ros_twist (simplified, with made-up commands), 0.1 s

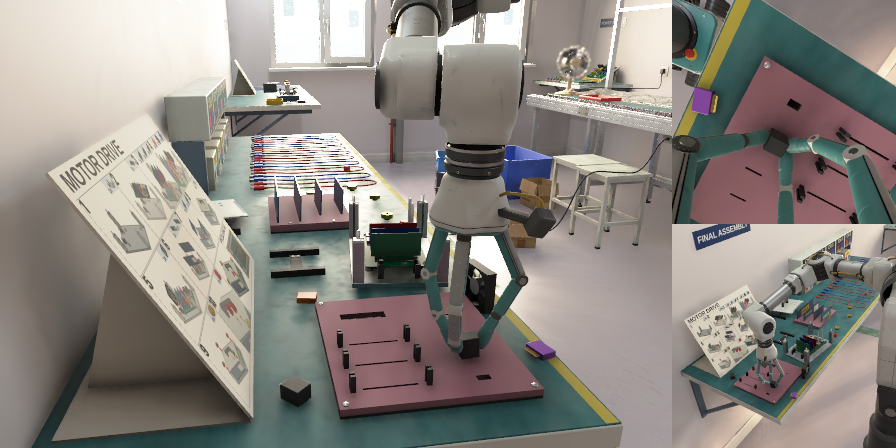R 481 -61 32, -1 -3 -100, 99 -12 0, 10, tips 0 -24 199, 3 4 198, -3 4 199. Base. Camera 762 423 361, -25 -91 -32, -96 27 -1

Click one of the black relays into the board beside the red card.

twist: {linear: {x: -0.007, y: 0.003, z: 0.021}, angular: {x: 0.00, y: 0.00, z: 0.00}}
gripper: {position: 0.057}
thumb: {thumb_x: 0.000, thumb_y: 0.000, thumb_z: 0.000}
index: {index_x: 0.000, index_y: 0.000, index_z: 0.000}
middle: {middle_x: 0.000, middle_y: 0.000, middle_z: 0.000}
cmd_vel: {linear: {x: 0.000, y: 0.000}, angular: {z: 0.00}}
